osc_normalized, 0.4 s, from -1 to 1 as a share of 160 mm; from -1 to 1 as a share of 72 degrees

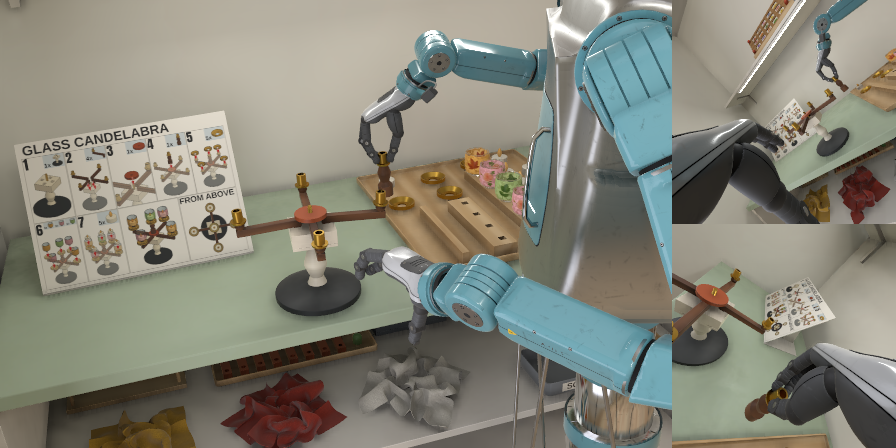R 406 -388 195, 0 0 -100, 100 -6 0, 10, tips 15 34 125, 24 59 126, 6 59 125. L 325 114 173, 39 -37 -84, -62 57 -54, 96, tips 15 12 123, 21 -106 124, 4 -106 125. Base. Camera 171 1050 763, 21 -87 -44, -98 -19 -8

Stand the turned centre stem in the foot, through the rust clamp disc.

[0.222, 0.450, 0.278, 0.000, 0.000, 0.000, 1.00, 0.000, 0.000, 0.000, 0.000, 0.000, 0.000, 0.000, 0.000, 0.000, 0.000, 0.000, 0.000, 0.000, 0.000, 0.000, -1.00, 0.000, 0.000, 0.000, 0.000, 0.000, 0.000, 0.000, 0.000, 0.000, 0.000, 0.000, 0.000]
